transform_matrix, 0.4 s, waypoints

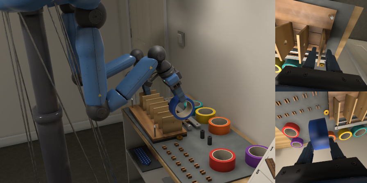R 431 -196 251, 43 -2 -90, 3 100 0, 48. L 438 239 118, 20 -1 -98, 3 100 0, 30. Base. Camera -152 -1403 814, 29 88 -37, 94 -33 -7
right matrix: -0.900 0.032 0.434 0.431 0.027 0.999 -0.018 -0.196 -0.434 -0.004 -0.901 0.251; gripper: 0.048
left matrix: -0.979 0.030 0.200 0.438 0.030 1.000 -0.006 0.239 -0.201 0.000 -0.980 0.118; gripper: 0.030
base: 0.000 0.000 0.000

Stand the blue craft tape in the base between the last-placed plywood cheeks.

right matrix: -0.900 0.032 0.435 0.432 0.027 0.999 -0.018 -0.115 -0.435 -0.004 -0.900 0.250; gripper: 0.038
left matrix: -0.979 0.030 0.201 0.438 0.029 1.000 -0.006 0.239 -0.201 0.000 -0.980 0.125
